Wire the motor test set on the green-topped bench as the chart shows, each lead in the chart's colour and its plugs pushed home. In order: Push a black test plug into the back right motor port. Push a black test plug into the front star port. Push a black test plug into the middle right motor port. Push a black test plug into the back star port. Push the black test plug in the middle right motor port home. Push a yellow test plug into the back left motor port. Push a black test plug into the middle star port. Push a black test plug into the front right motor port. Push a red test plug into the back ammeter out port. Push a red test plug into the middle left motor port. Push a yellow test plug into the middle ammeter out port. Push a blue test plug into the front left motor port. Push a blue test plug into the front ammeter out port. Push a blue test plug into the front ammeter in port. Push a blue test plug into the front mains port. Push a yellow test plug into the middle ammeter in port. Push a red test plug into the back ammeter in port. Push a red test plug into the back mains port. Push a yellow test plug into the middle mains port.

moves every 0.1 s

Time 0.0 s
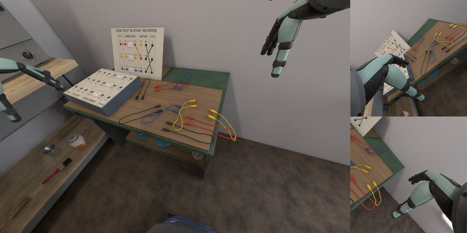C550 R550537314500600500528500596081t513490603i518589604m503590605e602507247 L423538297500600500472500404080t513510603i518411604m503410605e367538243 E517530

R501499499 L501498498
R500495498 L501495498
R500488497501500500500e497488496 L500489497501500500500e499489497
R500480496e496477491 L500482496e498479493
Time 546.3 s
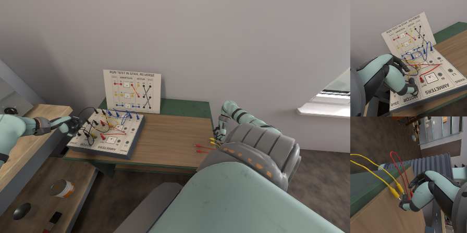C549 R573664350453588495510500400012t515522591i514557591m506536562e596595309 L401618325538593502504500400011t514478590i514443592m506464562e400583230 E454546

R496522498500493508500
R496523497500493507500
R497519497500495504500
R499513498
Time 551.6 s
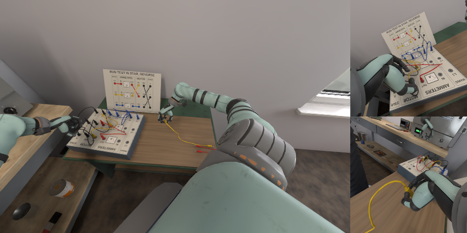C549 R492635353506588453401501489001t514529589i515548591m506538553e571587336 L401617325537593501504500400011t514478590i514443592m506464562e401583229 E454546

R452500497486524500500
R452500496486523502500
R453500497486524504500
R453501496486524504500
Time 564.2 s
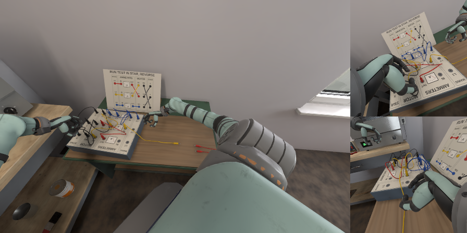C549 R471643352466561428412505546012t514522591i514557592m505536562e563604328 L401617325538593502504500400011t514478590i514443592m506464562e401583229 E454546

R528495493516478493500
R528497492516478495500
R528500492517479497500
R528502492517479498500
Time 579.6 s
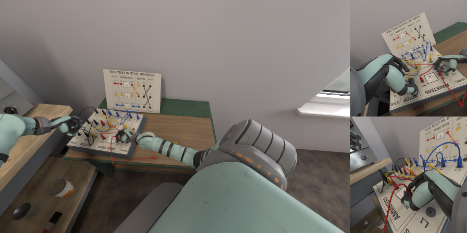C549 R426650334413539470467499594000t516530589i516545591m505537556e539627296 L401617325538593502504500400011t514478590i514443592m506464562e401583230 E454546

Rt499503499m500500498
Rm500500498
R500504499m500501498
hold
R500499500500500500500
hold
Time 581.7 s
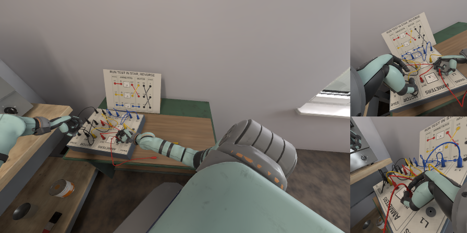C549 R426651334413539470467499594001t516529589i516548590m505537556e539627296 L401617325538593502504500400011t514478590i514443592m506464562e400583230 E454546

R500503499t498492502i498510501
Rt499496500m500500504
Rt500499499i500501500m500499504
hold
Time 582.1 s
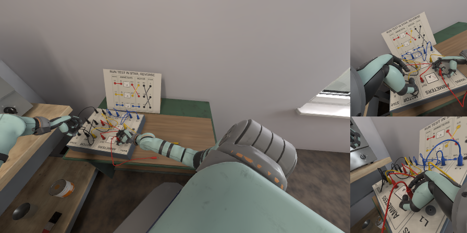C549 R426652333413539470467499594012t514522591i514557591m505537562e540627295 L401617325538593502504500400011t514478590i514443592m506464562e401583229 E454546

hold
hold
Rm500500499
hold
R506496500
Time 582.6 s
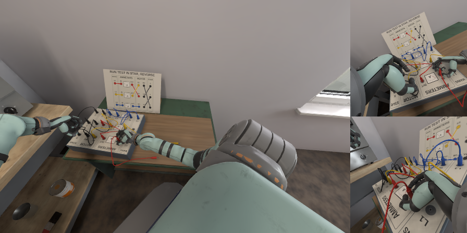C549 R427651333413539470467499594011t514522590i514556592m505536563e540627295 L401617325538593502504500400011t514478590i514443592m506464562e401583230 E454546

R518492500
R531488497
R541481490499500499500
R543478490497498495500
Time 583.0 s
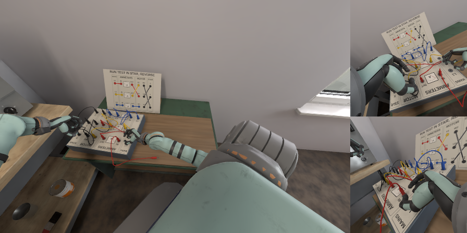C549 R441645331414540469467501594011t514522590i514556592m505536563e552627293 L401617325538593502504500400011t514478590i514443592m506464562e401583230 E454546

R537481497493495487500
R530485503491492480500
R525487507491490477500
R521491504495493476500
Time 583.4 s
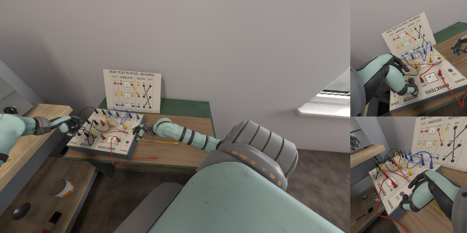C549 R455640332433559455461523589011t514522590i514556592m505536563e563620306 L401617325538593502504500400011t514478590i514443592m506464562e401583230 E454546

R518497496505499476500e499488523
R515501489513503477500
R513503486515505478500
R511504486515507477500
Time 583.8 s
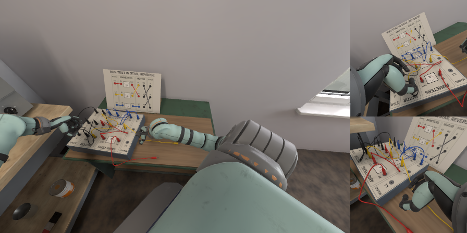C549 R461642329453582468471520594011t514522590i514556592m505536563e561619309 L401617325538593502504500400011t514478590i514443592m506464562e400583230 E454546

R510504487515508476500
R509505487513509476500
R509505487512510476500
R510507487511508475500
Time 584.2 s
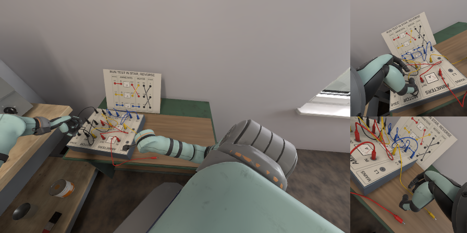C549 R468646324486599493492506599011t514522590i514556592m505536563e548625300 L401617325538593501504500400011t514478590i514443592m506464562e401583230 E454546

R511511487508505474500
R512516488506503473500
R512519488504500473500
R512520490502499474500
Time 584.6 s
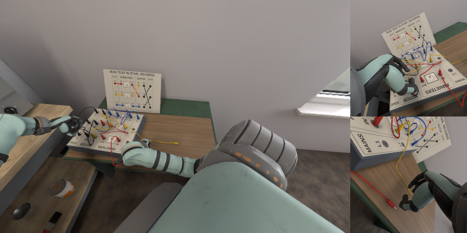C549 R473653320521598500496501600011t514522590i514556592m505536563e537629288 L401617325538593502504500400011t514478590i514443592m506464562e401583230 E454546

R510517492502499478500
R508513493502499483500
R507510494501499487500
R505506496500500492500
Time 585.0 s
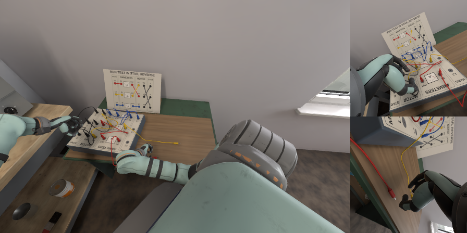C549 R478660317549587503494500600011t514522590i514556592m505536563e532629282 L401617325538593502504500400011t514478590i514443592m506464562e401583230 E454546

R502502498500500497500
hold
R501498500500500500500
hold
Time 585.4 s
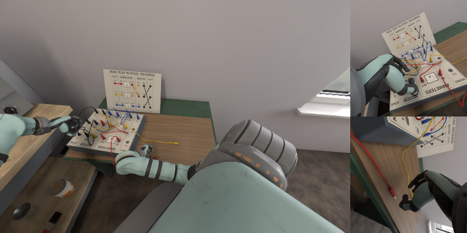C549 R479660317550586503495500600011t514522590i514556592m505536563e532629281 L401617325538593502504500400011t514478590i514443592m506464562e401583230 E454546

hold
R502510500500499500500e503500510
R504520500500499499500e506499515
R505523501500499499500
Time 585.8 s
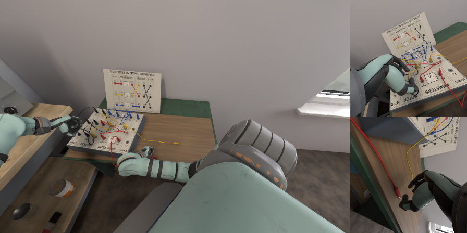C549 R480666317551586504493500600011t514522590i514556592m505536563e533629285 L401617325538593502504500400011t514478590i514443592m506464562e401583230 E454546

R504523500500499500500
R502519499500499500500
R501513500
R501506500
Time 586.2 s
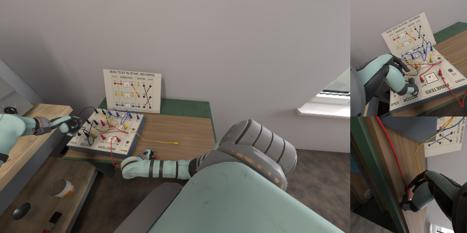C549 R480674317552585505492499600011t514522590i514556591m505536563e534629288 L401617325538593502504500400011t514478590i514443592m506464562e401583230 E454546

hold
hold
hold
Rt501504501i501496501
hold
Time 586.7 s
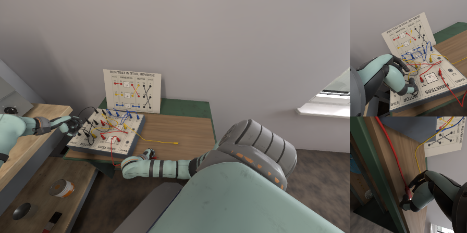C549 R480674317551586505492499600010t514523590i514556591m505536563e534629289 L401617325538593502504500400011t514478590i514443592m506464562e401583230 E454546

hold
Rt501503500i501495500
Rt501503500
Rt501501500i501495500
Rt500497500
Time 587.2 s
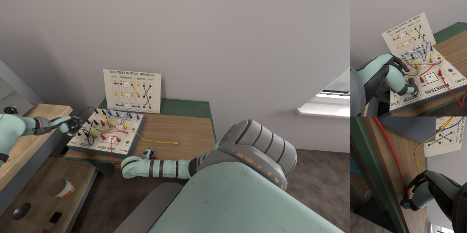C549 R480674318551586505492499600007t514526591i515555592m505536563e534629289 L401617325538593502504500400011t514478590i514443592m506464562e401583230 E454546

Ri500495500
hold
Ri501495500
Ri501495500
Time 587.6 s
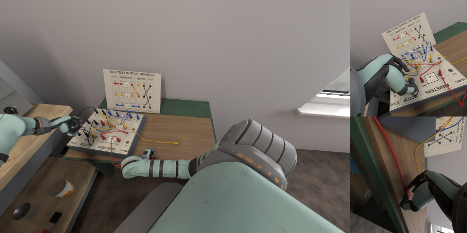C549 R480674318551586505492499600009t514523591i515554592m505536563e534629289 L401617325538593502504500400011t514478590i514443592m506464562e401583230 E454546

hold
Ri501494500
hold
Rt501502499i501497499
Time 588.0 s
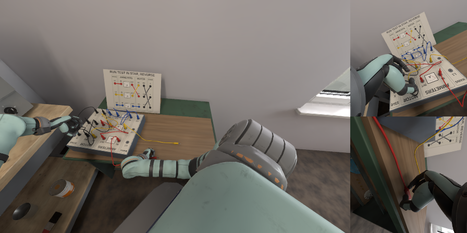C549 R480674318551586505492499600009t514523591i515553592m505536563e534629289 L401617325538593502504500400011t514478590i514443592m506464562e401583230 E454546

Rt501507498i501494497m500500498
Rt501510496i502490495m500500497
Rt501509496i502489495
Rm500500497
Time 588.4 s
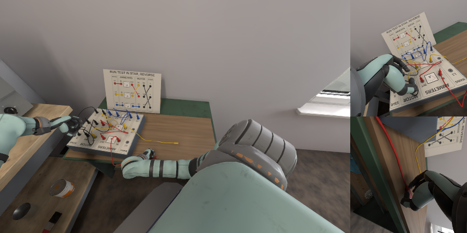C549 R480674317551586504492499600002t515529589i515550590m506536560e534629289 L401617325538593502504500400011t514478590i514443592m506464562e401583230 E454546

Rt501506498i501493498m500500497
hold
Ri502492497m500500497
Rt501507497i502491497
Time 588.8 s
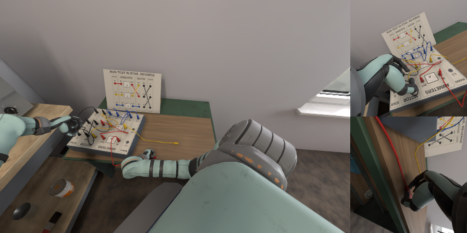C549 R480674317551586504492499600001t515529589i516550590m506536557e534629289 L401617325538593502504500400011t514478590i514443592m506464562e401583230 E454546

hold
Rm500500498
R500497498
R499486498
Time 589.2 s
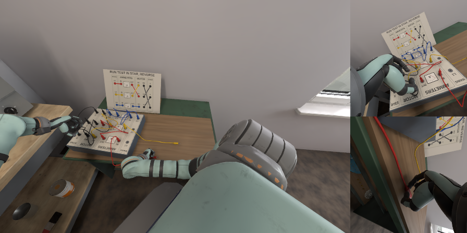C549 R480674317551586504492500600001t515529589i517549591m506536554e534629288 L401617325538593502504500400011t514478590i514443592m506464562e401583230 E454546

R497471500500500503500t501508497i500491496m500501499
R492459503500499509500m500501499e501501498
R488451505499499514500i501491495e499500502
R485446507498499516500t501509496m500501499e493499501
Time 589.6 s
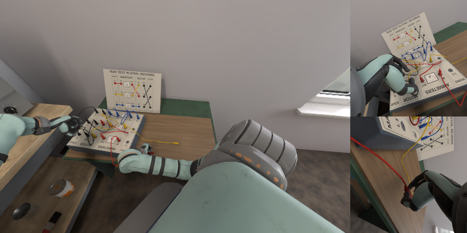C549 R476657318540592503491500600002t515529590i515548591m506537553e535629286 L401617325538593502504500400011t514478590i514443592m506464562e401583230 E454546

R483445508499498518500
R482449508499498520500
R483459508498499522500
R484477508498498524500e510496526
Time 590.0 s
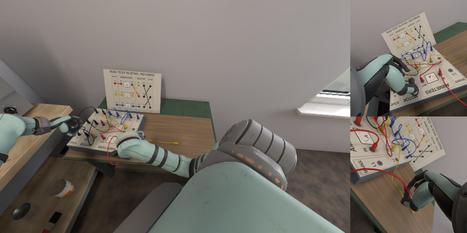C549 R467637322510600501489500599002t515529590i517548591m506538552e531628288 L401617325538593502504500400011t514478590i514443592m506464562e401583230 E454546

R484492508498498526500e526493539
R485498508496498527500e532490540
R485499508496498527500e534488536
R484500507496498528500e534487530
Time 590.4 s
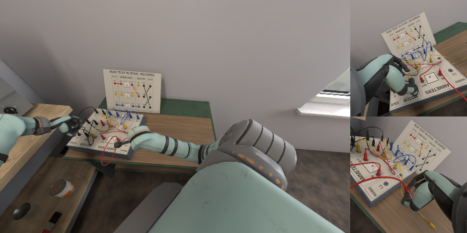C549 R458635325471596496486500599002t515529590i517548591m506538552e543624304 L401617325538593502504500400011t514478590i514443592m506464562e401583230 E454546

R484500507495498528500e532487523
R484500507496497527500e529488516
R484501507496497527500e524491509
R484504507495498527500e518495503
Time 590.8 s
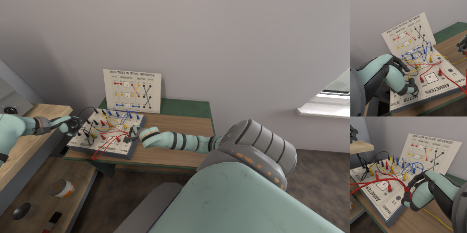C549 R450635329436576489482500598001t515529590i517548591m506538552e555620311 L401617325538593502504500400011t514478590i514443592m506464562e401583230 E454546

R484509507496498524500
R485518507497498518500
R486524505498499512500
R489522503499500507500
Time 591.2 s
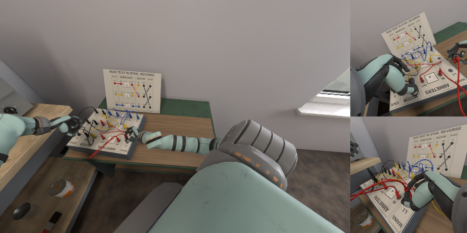C549 R442642332418555483480500598001t515529590i517548591m506538552e556621308 L401617325538593502504500400011t514478590i514443592m506464562e401583230 E454546

R493515501499500504500
R498507500t502508496
R500501499500500501500t502505498i500494497
Rt502503499i499496498
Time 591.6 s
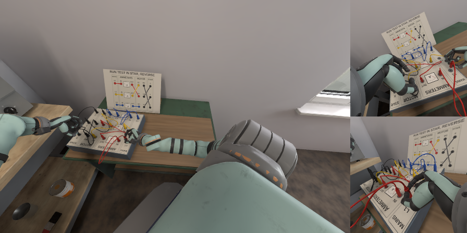C549 R440646332416552483480500598001t515529590i517548591m506538552e555622306 L401617325538593502504500400011t514478590i514443592m506464562e401583230 E454546

hold
hold
hold
hold
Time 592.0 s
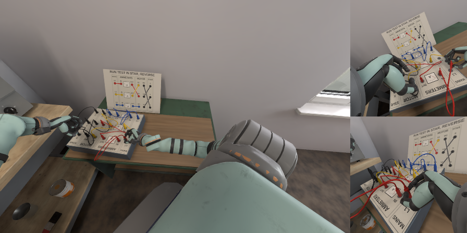C549 R440646332416552483480500598002t516528590i515548591m506538552e555622306 L401617325538593502504500400011t514478590i514443592m506464562e401583230 E454546

hold
hold
hold
hold
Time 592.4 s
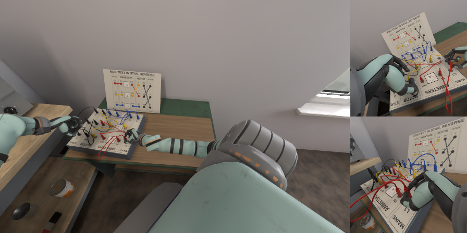C549 R440646332416552483480500598002t516528590i515548591m506538552e555622306 L401617325538593502504500400011t514478590i514443592m506464562e401583230 E454546

hold
R501500500496500501500
R502501500493500503500
R502502500
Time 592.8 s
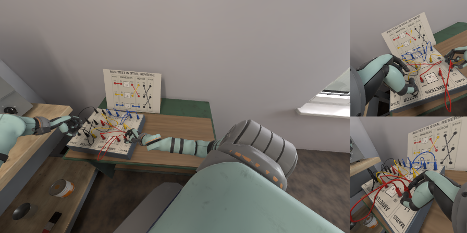C549 R440647332415549480480505598002t516528590i515548591m506538552e555622306 L401617325538593502504500400011t514478590i514443592m506464562e401583230 E454546

R501504499
R500504499500500500500
R500503499
R500503499
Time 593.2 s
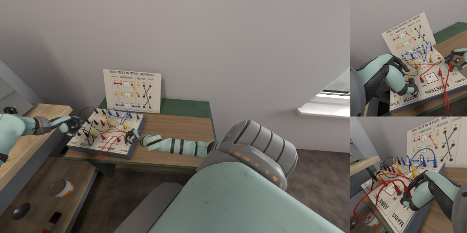C549 R440649332415548479480506598002t516528590i515548591m506538552e555623305 L401617325538593502504500400011t514478590i514443592m506464562e401583230 E454546

R501502499
R501501499
Rt499505498
Rt498506497i501495497
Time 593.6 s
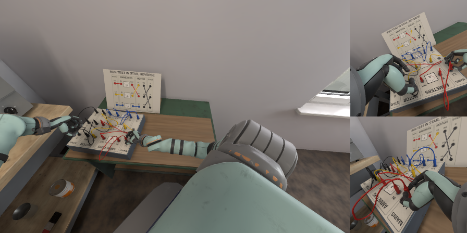C549 R440650332415548480480506598002t517528590i515548591m506538552e555623305 L401617325538593502504500400011t514478590i514443592m506464562e401583230 E454546

Rt498507497i501494497
R500499499t499508496i502492496
R500497500t499509495i502491495
R500494500e500497506
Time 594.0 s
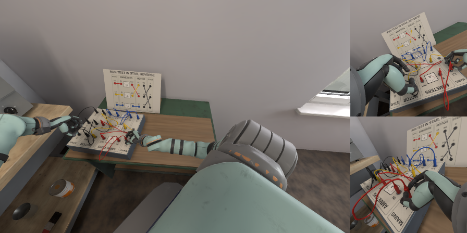C549 R440650332415548479480506598002t516528590i517548591m506538552e555623305 L401617325538593502504500400011t514478590i514443592m506464562e401583230 E454546

R501492499t499508496i500493496
R501493499t500504498i500495498
Rt500503499i500496498
hold
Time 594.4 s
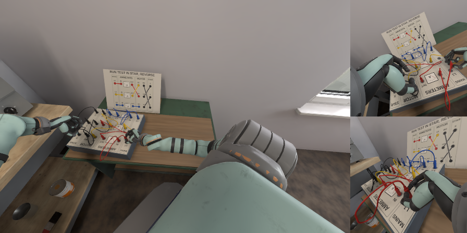C549 R440648332415548480480506598002t515528590i516548591m506538552e555622307 L401617325538593502504500400011t514478590i514443592m506464562e401583230 E454546

hold
R500499498500500506500
R500500498501500510500
R501502498502500507500t500505498
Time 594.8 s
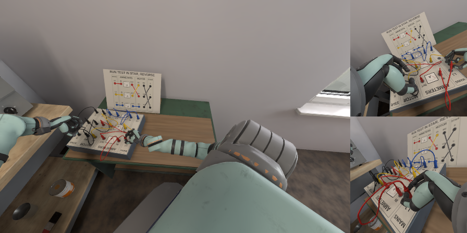C549 R440648332411542480479504598002t515528590i515548591m506538552e556624303 L401617325538593502504500400011t514478590i514443592m506464562e401583230 E454546

R501504498t500504498
R500503499500500501500
R500503499
hold
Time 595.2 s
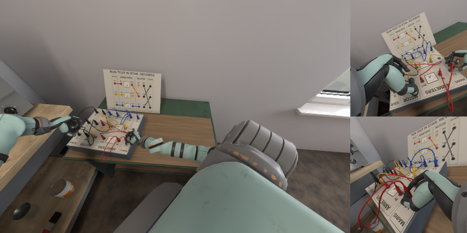C549 R440650332410539480479503598002t515528590i515548591m506538552e555625300 L401617325538593502504500400011t514478590i514443592m506464562e401583230 E454546

hold
R501497500t500506498i501494497
R501494500t500507497
R500493499t500506498
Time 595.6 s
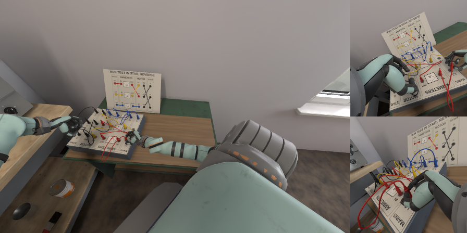C549 R440649332410540480479503598002t515528590i515548591m506538552e555624301 L401617325538593502504500400011t514478590i514443592m506464562e401583230 E454546

R500494499t500504499i501496498
R500496499
hold
hold
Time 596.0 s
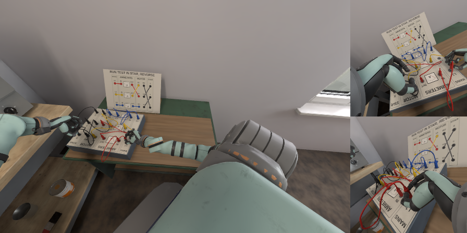C549 R440648332410539480479503598002t515528590i516548591m506538552e555624301 L401617325538593502504500400011t514478590i514443592m506464562e401583230 E454546

R501498499
hold
hold
R500499500500500504500
